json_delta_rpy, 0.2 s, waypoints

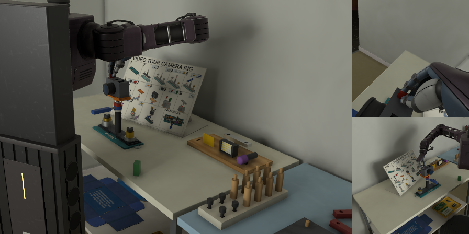R 397 23 254, -28 16 -95, 47 88 0, 0, tips 14 33 104, 22 44 105, 4 44 104, -8 36 47, -18 35 43. Base. Camera -940 -761 636, 88 33 -34, 37 -93 3

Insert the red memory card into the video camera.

{"arm": {"position": {"x": -0.4, "y": 0.8, "z": -1.6}, "rotation": {"roll": -0.1, "pitch": 0.1, "yaw": 0.0}, "grip": 0.05, "thumb": {"thumb_x": 0.0, "thumb_y": -3.4, "thumb_z": -0.1}, "index": {"index_x": 0.6, "index_y": 4.5, "index_z": 0.0}, "middle": {"middle_x": 1.1, "middle_y": 4.1, "middle_z": 0.0}, "ring": {"ring_x": -0.4, "ring_y": -0.4, "ring_z": 0.4}, "little": {"little_x": 0.3, "little_y": 0.0, "little_z": 0.1}}}
